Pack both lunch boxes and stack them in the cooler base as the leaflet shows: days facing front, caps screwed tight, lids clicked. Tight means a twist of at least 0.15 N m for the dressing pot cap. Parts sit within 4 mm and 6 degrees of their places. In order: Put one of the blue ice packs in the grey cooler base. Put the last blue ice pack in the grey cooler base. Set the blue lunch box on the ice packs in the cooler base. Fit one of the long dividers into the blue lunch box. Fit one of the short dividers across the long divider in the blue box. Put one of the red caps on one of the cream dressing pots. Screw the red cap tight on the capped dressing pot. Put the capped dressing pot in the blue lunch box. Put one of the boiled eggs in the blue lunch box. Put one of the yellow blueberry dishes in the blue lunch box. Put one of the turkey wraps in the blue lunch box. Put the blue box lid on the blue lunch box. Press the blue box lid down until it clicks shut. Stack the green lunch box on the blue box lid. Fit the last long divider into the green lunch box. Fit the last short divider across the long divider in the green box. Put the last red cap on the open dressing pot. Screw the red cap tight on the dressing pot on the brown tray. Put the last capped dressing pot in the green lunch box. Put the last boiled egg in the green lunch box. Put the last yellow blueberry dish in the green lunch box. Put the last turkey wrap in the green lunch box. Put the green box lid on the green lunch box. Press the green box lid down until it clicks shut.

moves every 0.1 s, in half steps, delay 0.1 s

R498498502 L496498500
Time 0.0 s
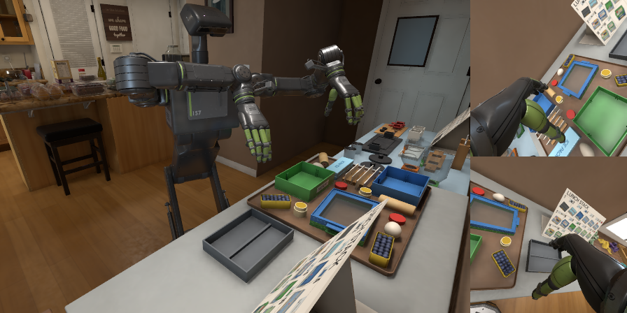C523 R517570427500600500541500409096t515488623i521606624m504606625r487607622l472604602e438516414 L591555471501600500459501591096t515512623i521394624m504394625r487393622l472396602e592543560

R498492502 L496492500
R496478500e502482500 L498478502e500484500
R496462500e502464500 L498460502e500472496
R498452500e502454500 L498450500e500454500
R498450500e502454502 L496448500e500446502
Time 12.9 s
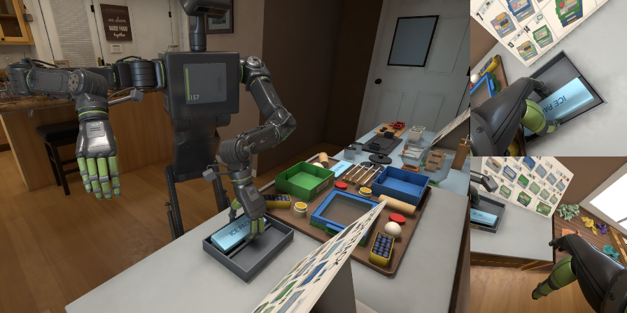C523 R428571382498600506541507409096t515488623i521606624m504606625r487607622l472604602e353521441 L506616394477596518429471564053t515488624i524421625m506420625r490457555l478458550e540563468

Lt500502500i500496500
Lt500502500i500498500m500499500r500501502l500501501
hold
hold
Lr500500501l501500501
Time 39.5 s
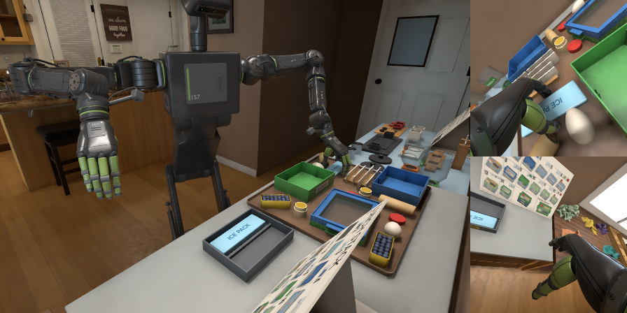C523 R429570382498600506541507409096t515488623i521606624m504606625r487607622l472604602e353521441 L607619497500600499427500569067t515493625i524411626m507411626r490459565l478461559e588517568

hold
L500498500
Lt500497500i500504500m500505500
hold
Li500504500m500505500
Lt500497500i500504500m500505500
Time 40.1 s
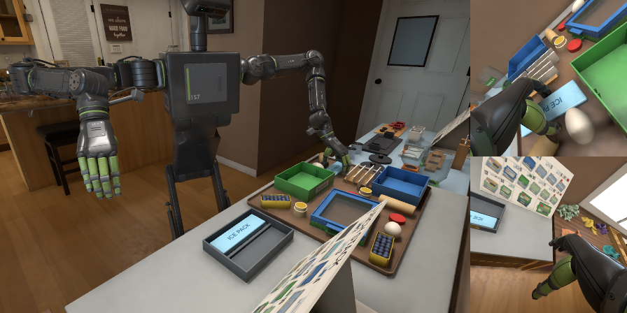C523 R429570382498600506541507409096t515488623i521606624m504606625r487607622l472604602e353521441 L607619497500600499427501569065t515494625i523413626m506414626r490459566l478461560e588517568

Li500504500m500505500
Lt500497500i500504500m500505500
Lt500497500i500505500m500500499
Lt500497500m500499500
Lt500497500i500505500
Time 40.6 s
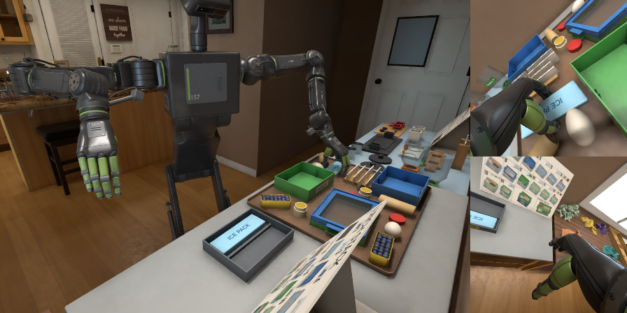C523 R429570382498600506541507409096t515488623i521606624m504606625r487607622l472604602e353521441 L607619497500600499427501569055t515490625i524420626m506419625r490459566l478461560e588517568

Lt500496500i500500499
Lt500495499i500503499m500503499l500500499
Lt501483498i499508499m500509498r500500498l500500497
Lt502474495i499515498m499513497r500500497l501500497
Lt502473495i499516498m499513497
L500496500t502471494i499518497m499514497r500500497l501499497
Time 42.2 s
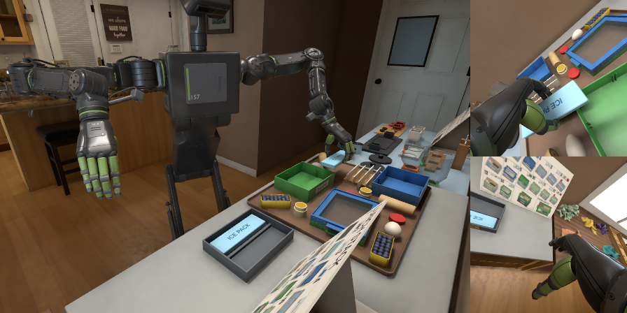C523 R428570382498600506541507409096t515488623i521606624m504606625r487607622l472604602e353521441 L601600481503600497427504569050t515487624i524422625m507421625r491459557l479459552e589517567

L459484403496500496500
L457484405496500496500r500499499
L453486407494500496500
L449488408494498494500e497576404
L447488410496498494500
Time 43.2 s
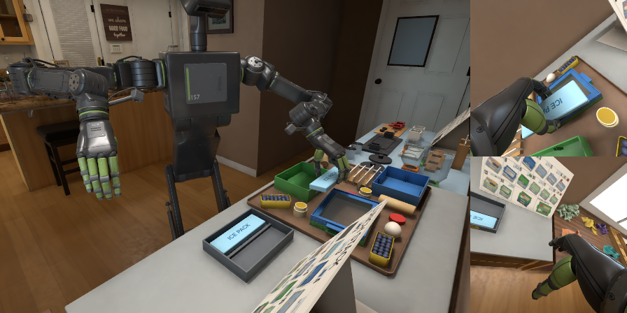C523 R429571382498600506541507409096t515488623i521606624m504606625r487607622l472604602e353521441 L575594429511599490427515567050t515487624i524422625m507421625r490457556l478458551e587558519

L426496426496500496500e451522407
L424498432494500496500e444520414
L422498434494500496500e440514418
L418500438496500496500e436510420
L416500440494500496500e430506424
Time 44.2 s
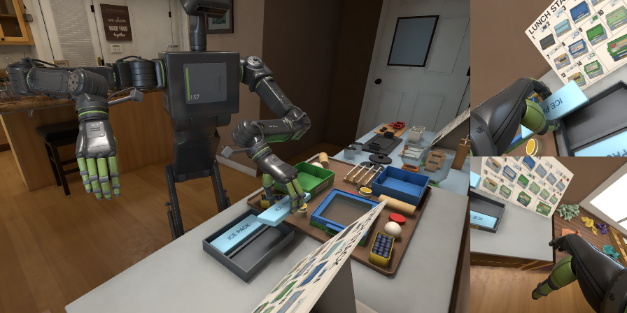C523 R428571382498600506541507409096t515488623i521606624m504606625r487607622l472604602e353521441 L531596391519597483428525565050t515487624i524422625m507422625r490457556l478458551e553565475

L433526464e429494466
L455536477496500498500e451488475
L478532489e474488485
L494520498e490494494
L502510502e496498498
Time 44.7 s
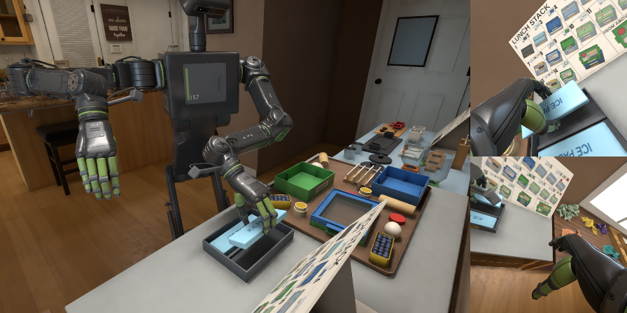C523 R428571382498600506540507409096t515488623i521606624m504606625r487607622l472604602e353521441 L515603381522596480429530564050t516487624i524422625m507422625r490457556l478458551e537562467

hold
L500498504
hold
hold
hold
L502496504
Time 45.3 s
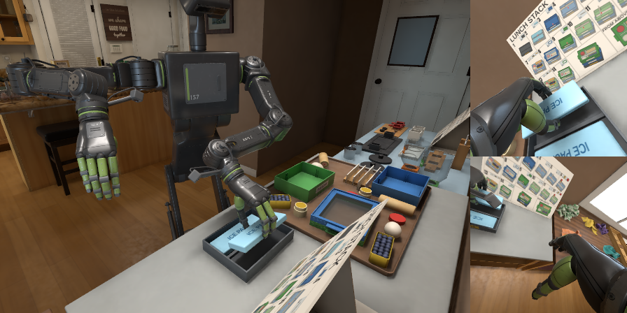C523 R428571382498600506541507409096t515488623i521606624m504606625r487607622l472604602e353521441 L515605381522596480429529564050t516487624i524422625m507422625r490457556l478458551e536562467

L502496506
hold
L502496504
L502496502
hold
L502504502502502500500
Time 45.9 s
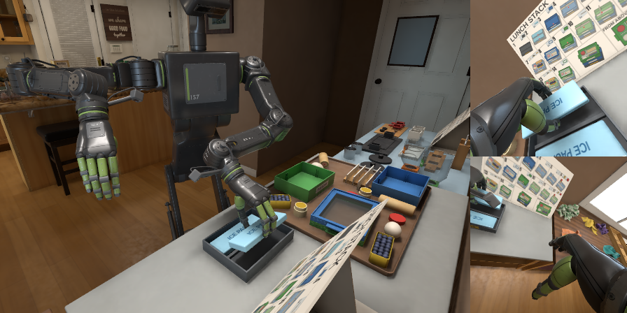C523 R428571382498600506541507409096t515488623i521606624m504606625r487607622l472604602e353521441 L515605382522596480429529564050t516487624i524422625m507422625r490457556l478458551e537562467

L504518500506502500500e500490496
L506534500506502500500e496490492
L504542502e490504500
L500538504e488512506
L500522504
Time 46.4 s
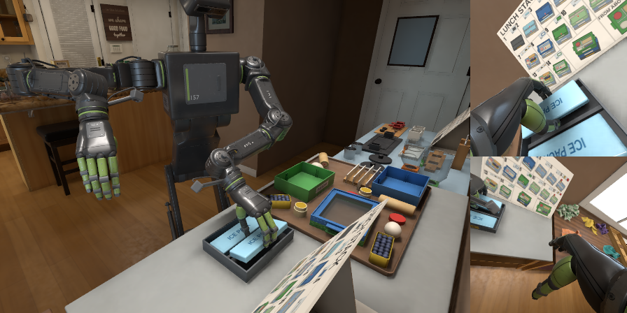C523 R428570382498600506541507409096t515488623i521606624m504606625r487607622l472604602e353521441 L516614381521596483430527566050t516487624i524422625m507422625r490457556l478458551e536562466

L502510502
hold
hold
hold
L502498502
hold
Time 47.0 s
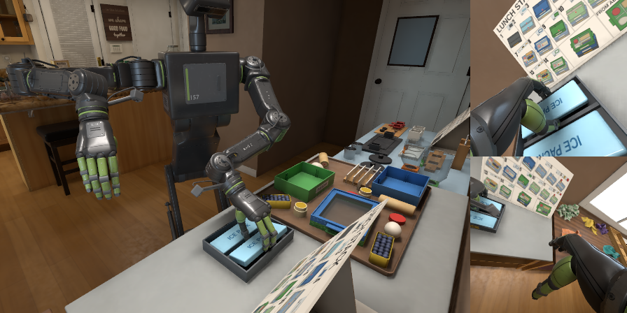C523 R428571382498600506541507409096t515488623i521606624m504606625r487607622l472604602e353521441 L516616381521596483430527566050t515487624i524422625m507422625r490457556l478458551e535563467

hold
hold
L500496502500500500500
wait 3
Lt502472494
L502498504t501486498i499507499m500506498
L502500504498500500500t500501500i500499500m500499500
Lt500502500i500498500m500498500
Lt500504500i500496500m500496500
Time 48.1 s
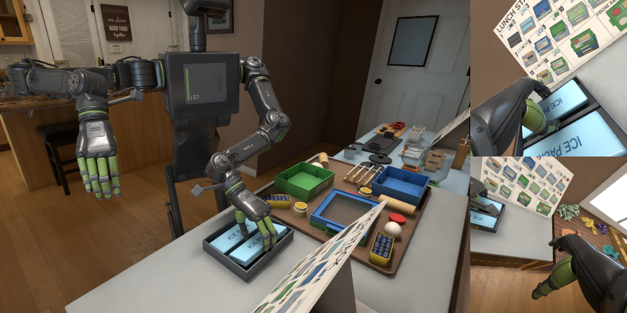C523 R428571382498600506541507409096t515488623i521606624m504606625r487607622l472604602e353521441 L516616381521596483430527566053t516488624i524420625m507420625r490457556l478458551e535563467

hold
Li500499500m500499500
Lt500504500
Lt500505500
Lt500506500
hold
L500496504t499506500
L500490504t499506500
L502474502
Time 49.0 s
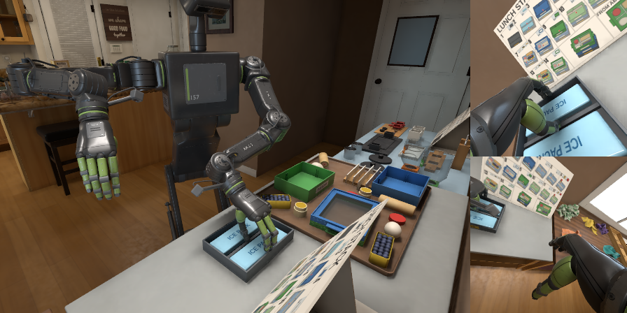C523 R428571382498600506541507409096t515488623i521606624m504606625r487607622l472604602e353521441 L516615381521596483430527566059t516491624i524418625m507418625r490457556l478458551e535563467

L502456502t500503500e510478490
L502454502t500498500r500502503l500501501e514468486
L502462502t500495500r500502507l501502505e510470486
L502476502l500502504
Lt500496500r500500503l500500504
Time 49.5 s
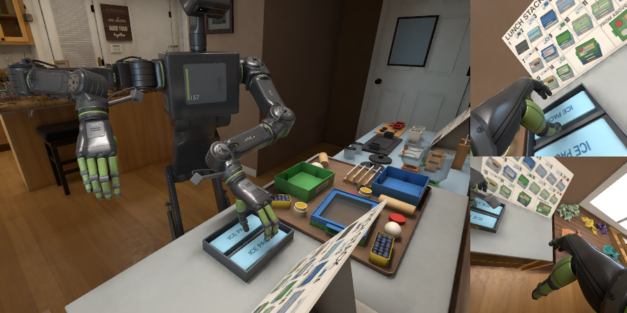C523 R428571382498600506541507409096t515488623i521606624m504606625r487607622l472604602e353521441 L516607381521596483430527566060t515493624i524418625m507418625r490459559l478459553e539558465

Lr500500502l500501504
L500496504r500500502l501501504
L500496504
Lr500500502
L502498502 B501500506
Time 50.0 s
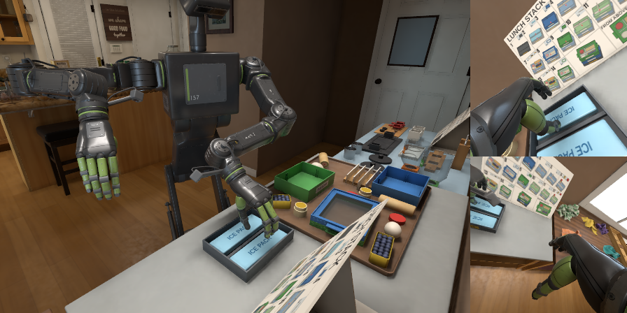C523 R428571382498600506541507409096t515488623i521606624m504606625r487607622l472604602e353521441 L516605381521596483430527566057t515489624i524418625m507418625r490459564l479461559e539557464

B502500521
B503501539
B504502551
B505502556
B505501552
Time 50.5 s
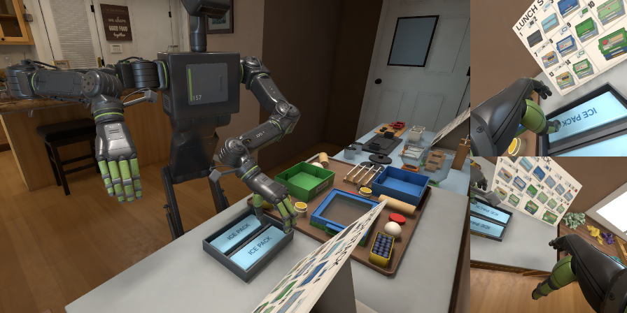C523 R443571378498600506550507413096t515488623i521606624m504606625r487607622l472604602e363521429 L531605387523596485423527558057t515489624i524418625m507418625r490459565l479461559e545557472

B504501540
B502500521
hold
hold
hold
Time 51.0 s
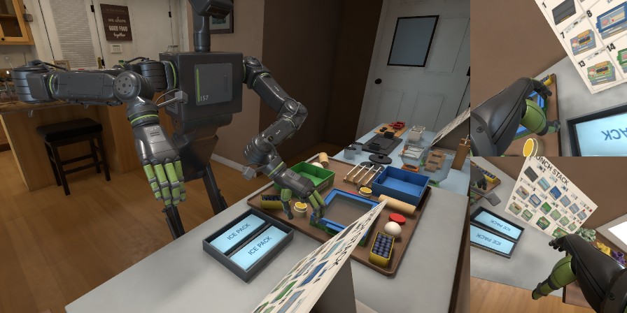C523 R462571376496600506560507420096t515488623i521606624m504606625r487607622l472604602e376521416 L548605394524596488417527549057t515489624i524418625m507418625r490459566l479461559e551557481

hold
hold
hold
hold
hold
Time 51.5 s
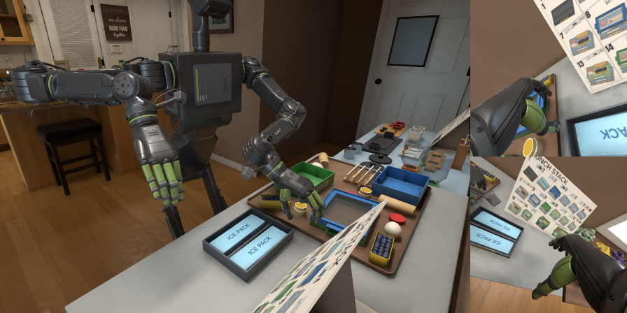C523 R462571376497600506560507420096t515488623i521606624m504606625r487607622l472604602e376521416 L548605394524596488417527549057t515489624i524418625m507418625r490459566l479461559e551557480

L519492519t500492500i500507500m500507500
L541486535500502500500t500487500i500512500m500512500
L563482552500504502500i500512500m500512500
L576480562500506502500t500490500i500512500m500512500e580490562
L582480568500506502500t500491500i500507500m500505500e580486570
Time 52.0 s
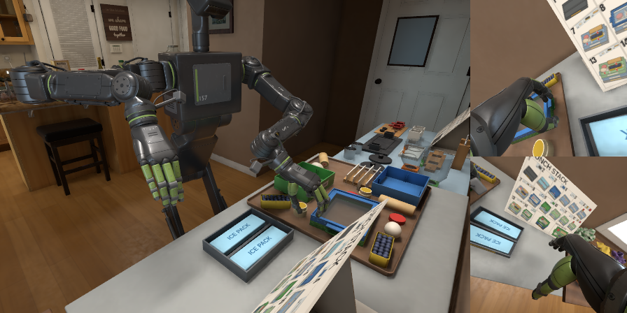C523 R462571376497600506560507420096t515488623i521606624m504606625r487607622l472604602e376521416 L555603401524596487418527550035t515479624i524428625m507428625r490459566l479461559e561557487

L582480568502506502500t500492500i500505500m500505500e572484572
L582482568502504502500t500497500i500504500m500504500e566484578
L582484568500504502500i500501500m500501500e560482584
L584486568500506502500t500495499i500504499m500503499
L586490569502506502500t500498500i500501500m500501500
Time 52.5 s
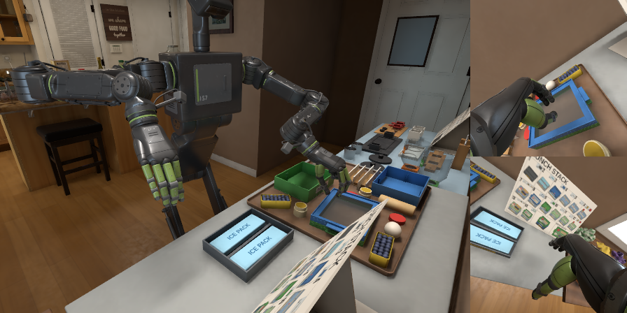C523 R462571376497600506560507420096t515488623i521606624m504606625r487607622l472604602e375521416 L578598419522597487420525554018t515470624i524437625m507437625r490459566l479461559e581553509

L584494570502504502500t500495499i500503499m500504499
L582494570500504504500t500502500i500499500m500499500e531474589
L584494570500506502500t500501500m500499500
L584496568500506502500
L584500568502506502500t500501501
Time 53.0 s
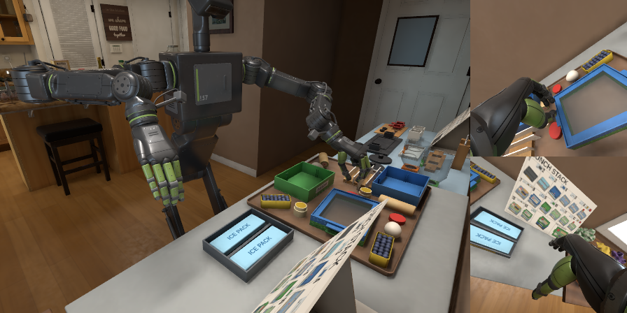C523 R462570376497600506560507420096t515488623i521606624m504606625r487607622l472604602e375521416 L601597438519597486423523559015t515468624i524439625m507438625r490459566l479461559e590547534

L584500568
L584502570500504502500e504470566
L584506570500506502500
L584506568500506502500
L580510566500506502500
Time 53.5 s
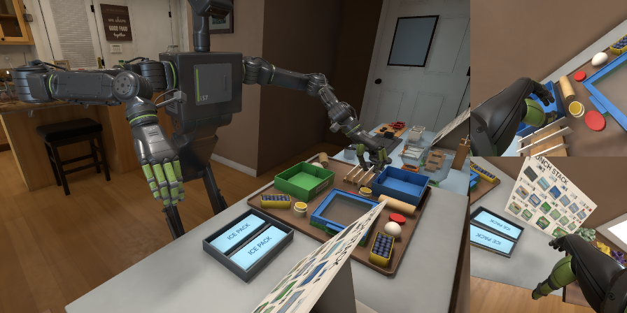C523 R462571376497600506560507420096t515488623i521606624m504606625r487607622l472604602e375522416 L624598457517598486425521563016t515469625i524438625m507438625r490459566l479461559e592540554

L570510558
L555508548500502500500
L537504533500502500500
L521502521500502500500
L510498510
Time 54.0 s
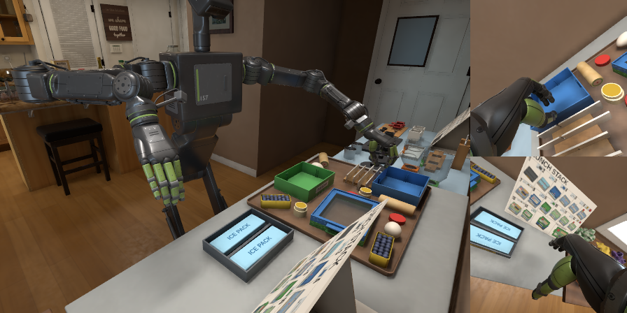C523 R462570376497600506560507420096t515488623i521606624m504606625r487607622l472604602e375521416 L641600471515598486427520566016t515469625i524438625m507438625r490459566l479461559e590537563

hold
hold
hold
hold
L496498500
L494500498
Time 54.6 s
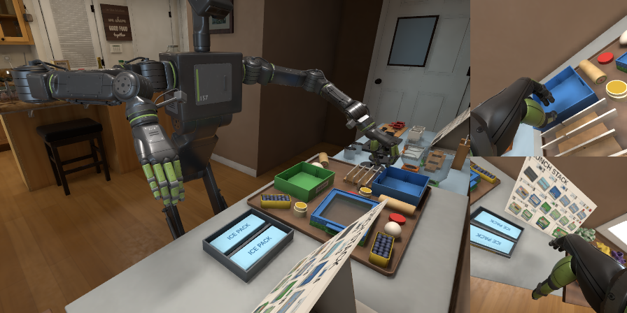C523 R462570376497600506560507420096t515488623i521606624m504606625r487607622l472604602e375521416 L642600472515598486428520566016t515469625i524438625m507438625r490459566l479461559e590537563

hold
hold
hold
L502512500
L504526498
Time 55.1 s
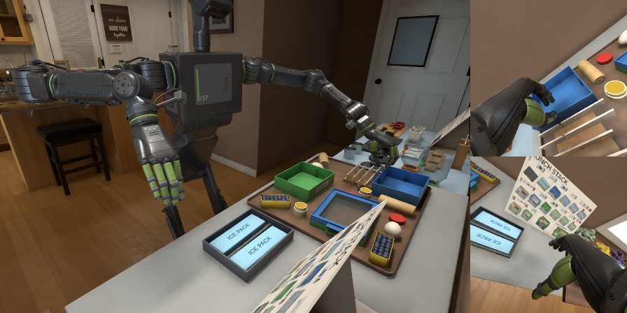C523 R462570376497600506560507420096t515488623i521606624m504606625r487607622l472604602e375521416 L642601472515598486428520566016t515469625i524438625m507438625r490459566l479461559e590537563

L502534498498500498500
L500532500
L500524502
L500514502500500500500
L502504496
